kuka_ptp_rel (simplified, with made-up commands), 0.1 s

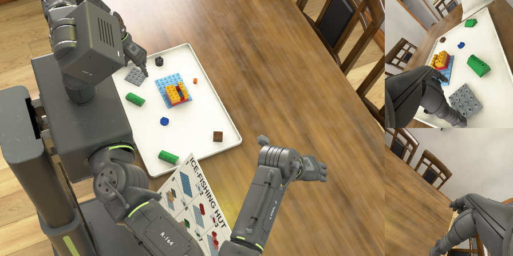R joints 123 74 -112 121 75 -69 50, 490 -296 1196, 0 0 -100, 100 0 0, 81, tips 13 -10 103, 18 89 104, 3 90 105, -11 90 102, -24 88 86. L joints -6 85 -55 98 165 -17 -120, 278 402 814, 0 0 -100, -64 77 0, 53, tips 12 5 104, 13 -84 105, 5 -37 62, -8 -33 55, -18 -33 50. Torso joints 835. Base. Camera 21 -676 2377, 20 44 -88, 93 -36 3

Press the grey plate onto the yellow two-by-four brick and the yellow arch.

L: PTP_REL {A1 -0.94, A2 -0.09, A3 1.06, A4 -0.01, A5 -0.56, A6 -0.03, A7 0.49}
L: SET_little({little_x 0.9, little_y 1.0, little_z -0.3})
